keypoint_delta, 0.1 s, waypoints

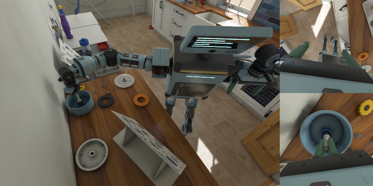R -450 764 671, 0 100 -1, 16 1 99, 15. L 495 522 482, 0 100 0, -100 0 9, 110. Base. Camera 868, -1 73 68, 100 1 0

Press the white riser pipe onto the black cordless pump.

R500505500502499514498499485 L499500500 B500500500
